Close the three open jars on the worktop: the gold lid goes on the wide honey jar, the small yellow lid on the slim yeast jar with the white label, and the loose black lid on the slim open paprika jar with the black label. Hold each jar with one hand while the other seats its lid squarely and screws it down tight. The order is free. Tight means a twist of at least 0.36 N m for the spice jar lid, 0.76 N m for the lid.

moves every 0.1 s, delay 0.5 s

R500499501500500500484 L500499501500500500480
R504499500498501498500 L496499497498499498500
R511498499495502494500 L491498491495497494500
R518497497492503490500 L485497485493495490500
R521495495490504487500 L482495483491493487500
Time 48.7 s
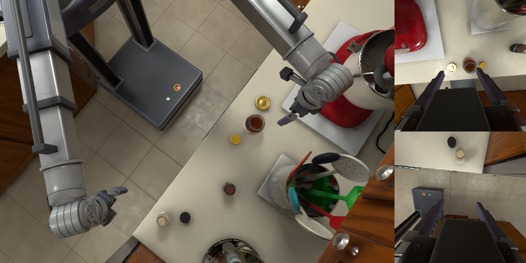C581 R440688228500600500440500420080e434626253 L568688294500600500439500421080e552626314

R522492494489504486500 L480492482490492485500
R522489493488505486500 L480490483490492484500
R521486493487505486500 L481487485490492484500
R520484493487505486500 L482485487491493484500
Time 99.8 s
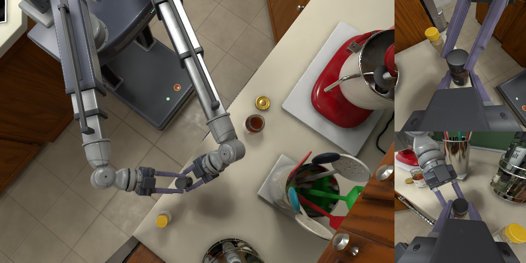C581 R488712240587547488483508402037e427682272 L487727240443571459449508585041e513682289

R500499501506517497500 L504498501496483494500
R500499500506515496500 L504498500497485494500
R500499500506513496500 L504497500497486494500
R501499500505511496500 L504498500497488494500
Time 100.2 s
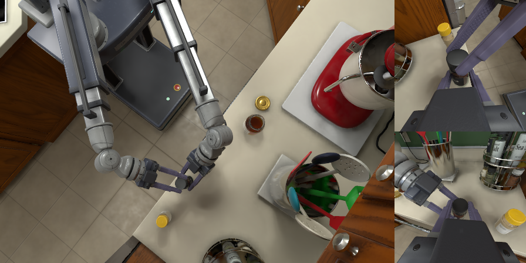C581 R488712240583547469458515411037e429682283 L488727240459571443429514569041e505682299

R500499500505510497500 L503498501498490495500
L502498501499494496500
hold
hold
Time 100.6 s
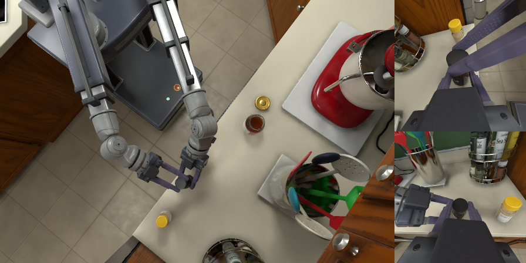C581 R487712240576547455440524424037e431682291 L489726240478570433417522551041e496682306

hold
R500499501500500500500
hold
hold
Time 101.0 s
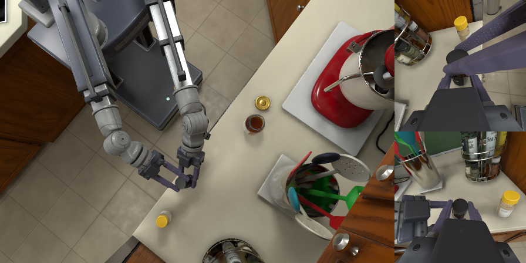C581 R488712239573547450434530431038e433682294 L490726240488570429413528542041e491682309

hold
R500500501500502501522 L500499500500500500500
R499501501 L499499500500502501500
R499501501500501501500
R499499501 L500499500
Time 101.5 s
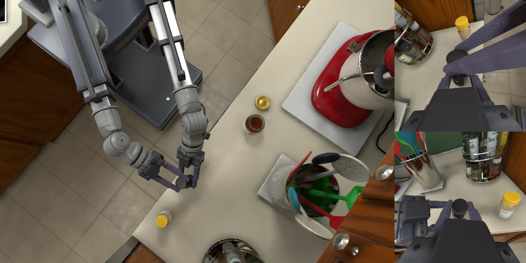C581 R488711239574546451435529430037e433682293 L490726240490569429413528540041e490682309

R500491502498500497500 L507498499500497503500
R501483502495500494500 L515497498499494505500
R500483505493496495500 L523495497498491506500
R499488509493492498500 L527493496498489507500
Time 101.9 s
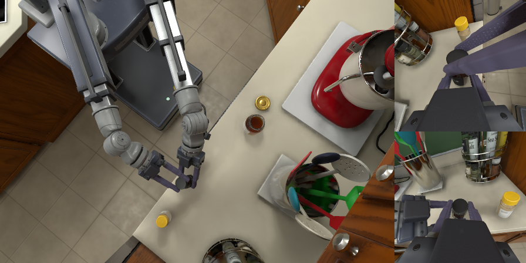C581 R488711239573546451435529430037e433682293 L490726240488570429413528542041e491682308

R497495513493488502500 L529492495497488508500
R496500517493485505521 L530492495496488508500
R495503518493484506500 L531491495496488507500
R494504518493484506500 L532491495496487507500
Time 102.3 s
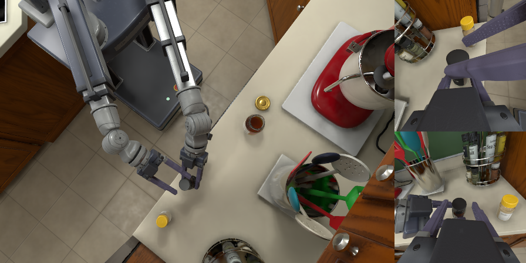C581 R488709239575542449436530429059e432682295 L493725239488569428411525538041e493682308

R493504517493485506500 L532491495496487507500
R492504516493485505500 L532491495495488507500
R492503515494486504500 L531491496495489506500
R493503514494487504500 L527492496496490505500
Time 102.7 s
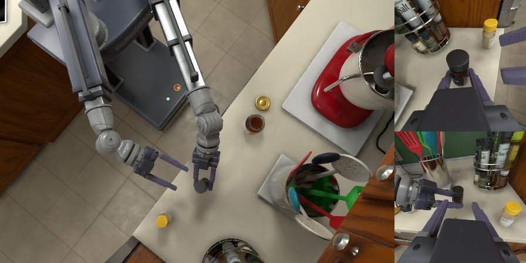C581 R486707245583539459449520416060e428682294 L505723237494565424403515521041e500682308

R494502512495490503500 L522493497496492504500
R495501509495492502500 L518493498497494503500
R497500505 L511495500498496502500
R499500503499498501500
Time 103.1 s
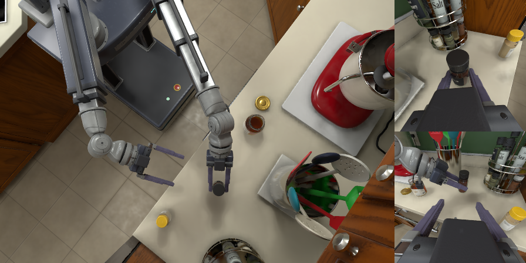C581 R483709251587542473467508406080e423682293 L518720234501560420400506503041e507682308

hold
R500499501 L500499501
hold
hold
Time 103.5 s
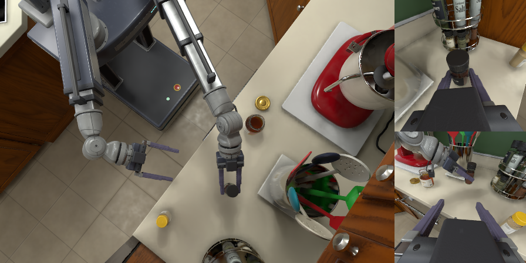C581 R481710255588543482480500402080e420682291 L527717233507556417400500492041e512682307

hold
hold
R501499500
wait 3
R500499501
R500503501e500505500 L500503501e500505500
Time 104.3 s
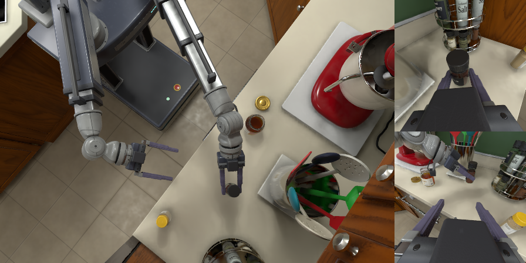C581 R481710255588544482480500402080e420682291 L527717233507556417400500491041e512682307

R500511501e500513500 L500511501e500513500
R500521501e500520500 L500520501e501520499
R500527501e501524500 L500526501e501524498
R500530501e502524499 L500529501e501524497
R500528501e501524499 L500528501e501524497
R500525501e501523499 L501525500e501523499
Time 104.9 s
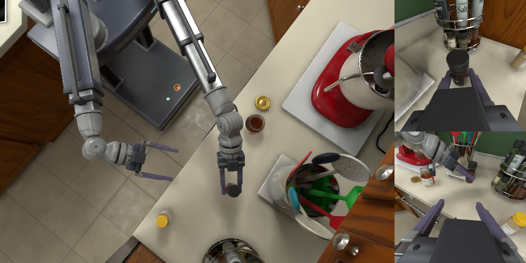C581 R481710255588544482480500402080e420683291 L527718233507556418400500491041e512683307

R500520501e499523500 L501520501e501523501
R500512501e499517500 L500512501e500517502
hold
hold
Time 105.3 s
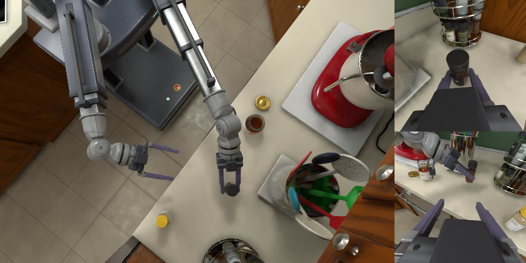C581 R481719255588545482480500402080e421692291 L527726233507557418400500491041e512692307

hold
hold
L501499501500500500523
hold
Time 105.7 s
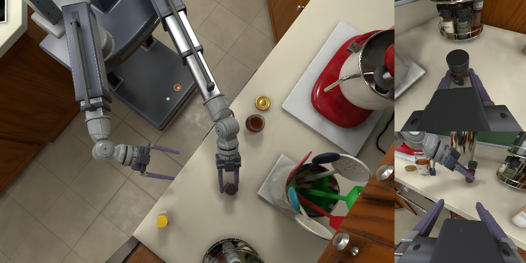C581 R481729255588544482480500402080e420701291 L527736233507556417400500491041e513701307

hold
hold
hold
hold
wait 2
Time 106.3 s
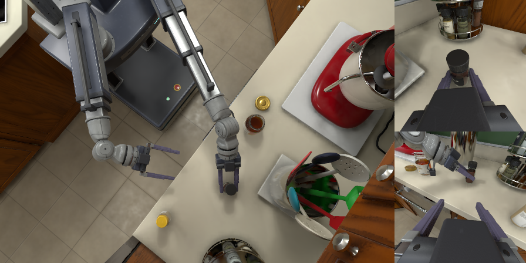C581 R481729255588544482480500402080e420701291 L527736233507556418400500491041e513701307

L500499504500500500516
L499499516
L497499530
R501499501 L493498543499500500500
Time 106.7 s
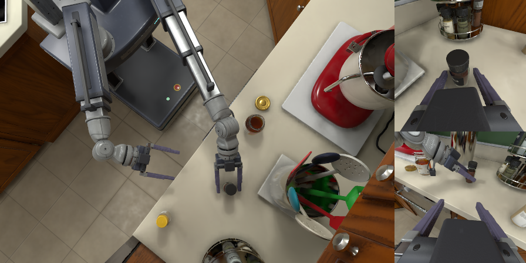C581 R481729255588544482480500402080e420701291 L527736233507556418400500491064e513701307

L489497549
L488496552498501500500
R501499501 L488496553498501500500
R507499503 L490496552498500500500
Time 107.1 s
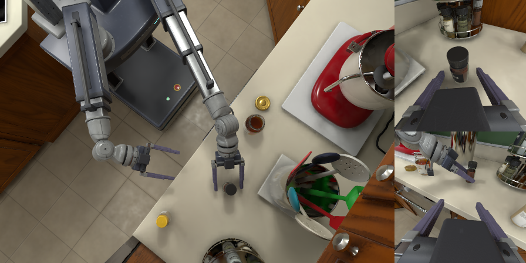C581 R481729255588544482480500402080e420701291 L527736236507556418400500491080e512701309

R514500506 L493496553498500500500
R520501510500499501500 L498496553498501500500
R525501513 L502496553498501500500
R530501516500499501500 L507495553498501500500
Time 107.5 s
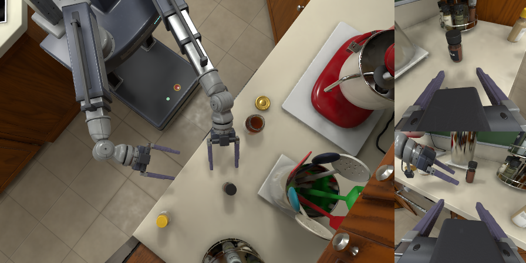C581 R481729255588544482480500402080e420701291 L523735253507555417400500492080e508701328

R532502519500499501500 L511496551498501500500
R535502522501498501500 L518496549
R538503524501498501500 L523497547498501500500
R540503526500498502500 L528497544
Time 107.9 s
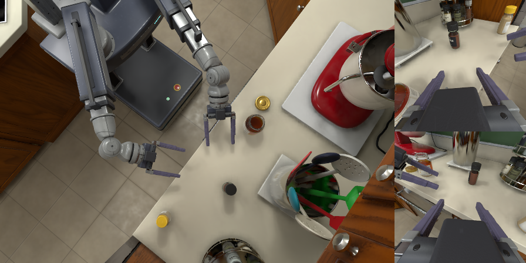C581 R487729258588545483481500402080e424701292 L520734277506552415400500493080e504701349

R542503528 L533498541
R543502530500499502500 L537498535500501500500
R542502531501500502500 L540499529
R540503533501501502500 L542501523501501499500
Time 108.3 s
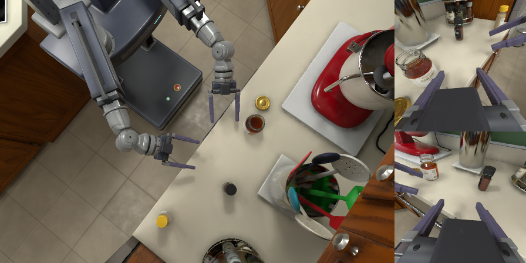C581 R498730265587546484483500402080e434701297 L525732296505550414400500494080e506701369

R539503534500502502500 L543502518502501499500
R535502532500502502500 L539503510502501500500
R531502529500502502500 L535504504503500500500
R526501523501502502500 L528504499503500500500
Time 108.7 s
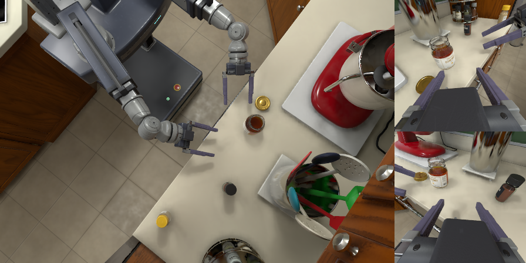C581 R517732277586548486484500401080e447701305 L539732314504549413400500495080e516701383

R521501517501502501500 L521503497503500500500
R512500509 L511502497
R504500503500501500500
R499499500
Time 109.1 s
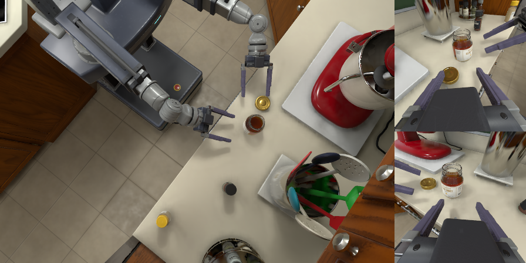C581 R533733290585551484482500402080e460701316 L556733320503550414400500497080e531701387

hold
hold
hold
hold
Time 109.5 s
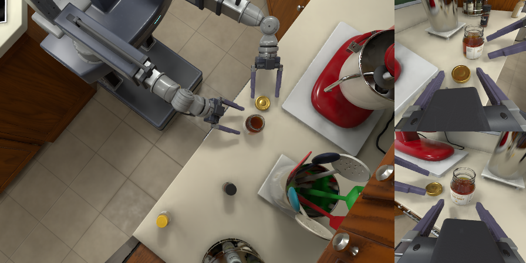C581 R540734296584552482479500402080e467701322 L563734319503553415400500497080e540701385

hold
R499500499
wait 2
R500499500
hold
R503500499 L500501498501500500500
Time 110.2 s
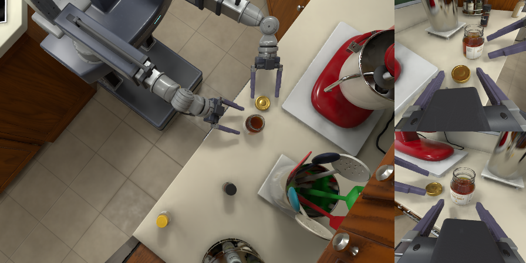C581 R540733296583552482479500402080e467701322 L563734319503553415400500497080e540701385

R511502498500500501500 L500505493503500500500
R518504496500500502500 L500508490505500500500
R523505495500500503500 L500510489506500500500
R522504495 L501510492506500500500
R520503496501500502500 L500509494506500500500
R517502496 L500508497505500501500
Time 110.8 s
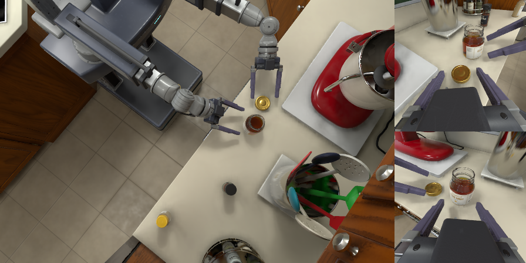C581 R540734296583552482479500402080e468701322 L563735319503554416400500497080e540701385

R513501497500500501500 L500506499504500501500
R509501498 L500504500
L499502500501500500500
hold
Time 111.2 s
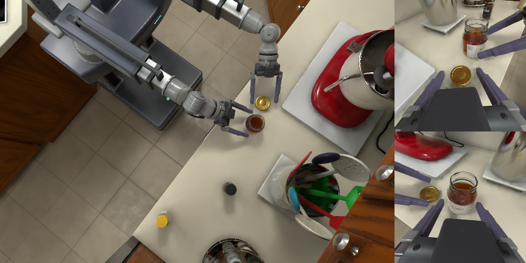C581 R549736294581555482479500402080e476701319 L563739315503560420400501497080e541701379

hold
R500498500500500500460 L500499500500500499460
R500499500500500500460 L500499500500500499460
R500499500500500500460 L500499500500500500460
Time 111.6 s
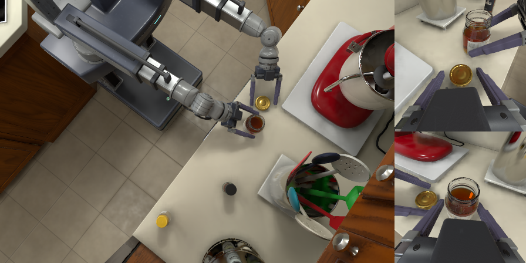C581 R554737293581556482479500402080e483701317 L563741314502564423400500497080e541701376

hold
R500499500500500500460 L500499500500500500460
R500499500500500500460 L499499500500500500460
R500499500500500500490 L499499500500500500490
R500499500500500500490 L500499500500500500490
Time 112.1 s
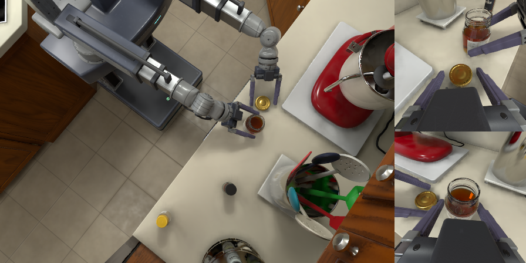C581 R554736293581556482479500402080e483701317 L563742314503564423400500497080e541701376

R500499500500500500490 L500499500500500500490
hold
hold
hold
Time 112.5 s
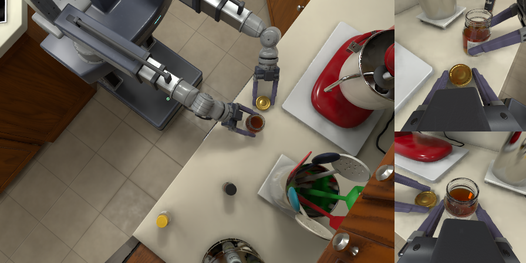C581 R554736293581556482479500402069e483701317 L563742314503564423400500497059e541701376

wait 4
R500495500e500495499 L500495500e500495500
R500487500e500487499 L500487500e500487500
R499477500e499480500 L500477500e500480501
R499470501500500500500e498476500 L499471501e499476502
R498466501e496476501 L499468501e499476503
R499468500e497476500 L499470501e499476502
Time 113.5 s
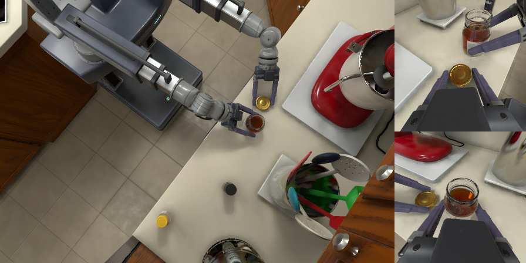C581 R554736293581556482479500402069e483701317 L563742314502564423400500497059e541701376

R499471500e499476500 L500472500e500476501
R500476500e501476499 L500476500e500476498
R499484501e502482499 L500484500e500482497
hold
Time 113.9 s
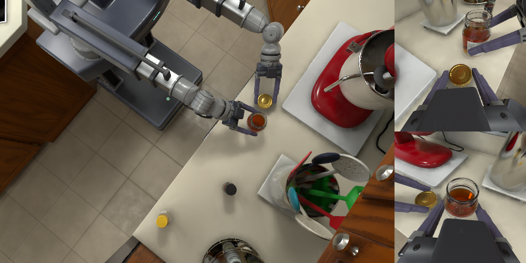C581 R554728293581556482479500402069e483694317 L563733314502564423400500497059e541694376

hold
hold
R488500498499499501500 L488494494497501501500
R474501495497498502500 L476488487493502502500
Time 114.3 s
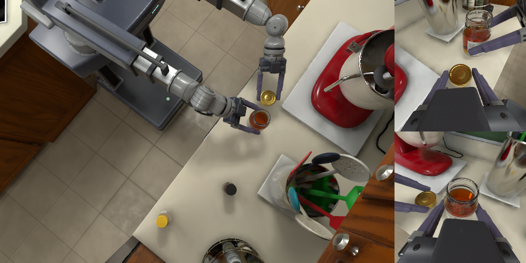C581 R554718292581556482479500402069e483684317 L563723314502564423400500497059e541684376

R461503493496498503500 L464482482490502503500
R456504491495498504500 L459478480488502504500
R455505489495497505500 L457476479487503505500
R455506487494497505500 L457475480487504505500
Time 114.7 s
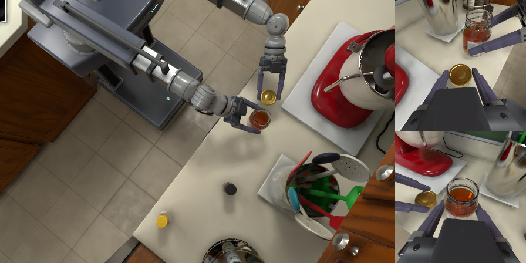C581 R554718293581557483479500402069e483682317 L563723314502564423400500497059e541682376

R461506485494497506500 L460476482488503504500
R470505483494497505500 L464478486490503504500
R489503484496498504500 L471481489491502504500
R506501487 L477485491493502503500
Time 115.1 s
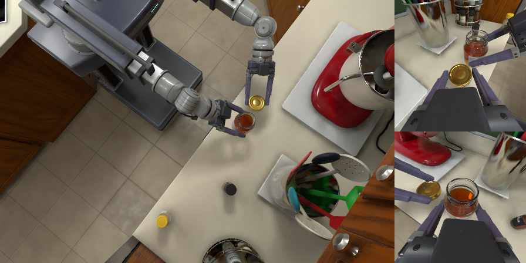C581 R539720289578560482482493402069e472682316 L549716306497554416400495500059e532682375

R511500493499500501500 L487490495
L494495498498501501500
hold
L500499501
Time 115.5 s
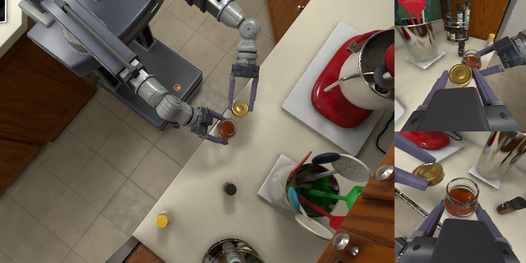C581 R525722283575564480488484402069e461682313 L533707299491540409401489505059e522682374

hold
hold
hold
hold
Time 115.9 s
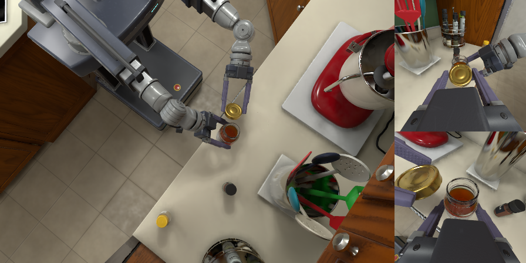C581 R528723280574565480488483402069e464682310 L529704297489535407401488507059e518682373

hold
L499500493
R499500501500500501500 L499500485
R499501501 L499500478500500501500
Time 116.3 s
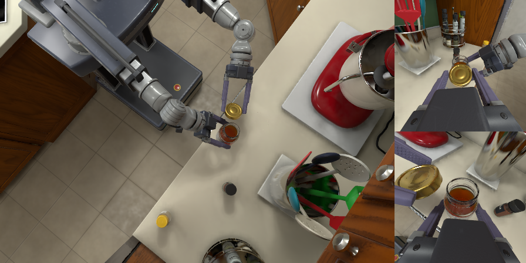C581 R528723280574565480488483402069e464682310 L529704297489535407401487507059e518682373

R499501501500500501500 L499499475500500502500
R499501501500500501500 L498499476
R499501501500500501500 L498500478500500501500
L498500484
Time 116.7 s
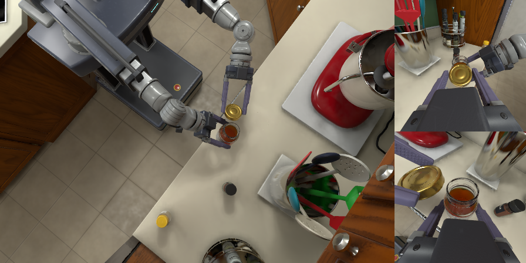C581 R528723280574565480488483402069e464682310 L529704296489535407401487507059e518682373

R499499501501500500500 L499500490500500501500
R499499501 L499500495
L499500496
R499500500499500502500 L500502497501500501500
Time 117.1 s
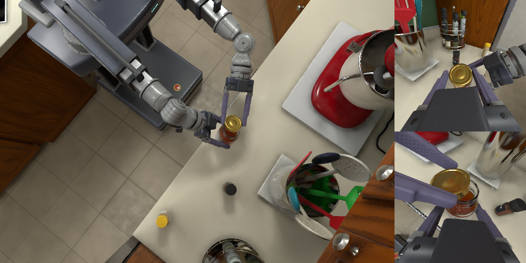C581 R527724281572566480489483402069e464682310 L528705286488536407401486507059e519682364

R498502501498500503500 L500503497502501502500
R497503501497500504500 L500504498503501503500
R497503501497500504500 L500505498503501504500
R497503501497499504500 L500505498504501504500
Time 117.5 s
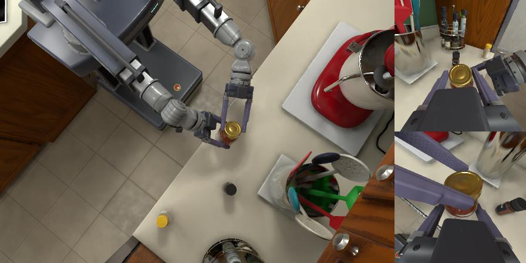C581 R527724280572567481488484402069e464682310 L528705282488536408401484507059e519682359

R497503501497499504500 L500506499504502503500
R497503502497499503500 L500505500503501503500
R498502502498500503500 L499505502503501502500
hold
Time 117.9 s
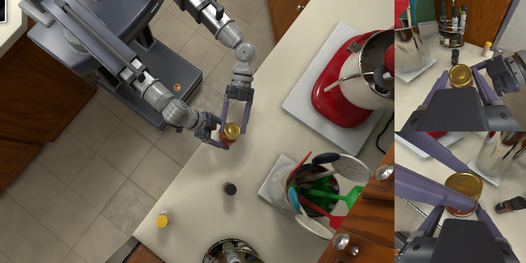C581 R527725280569569479488481402069e465682310 L528707281485540409402481508059e521682358

R499499501
hold
L500499500
hold
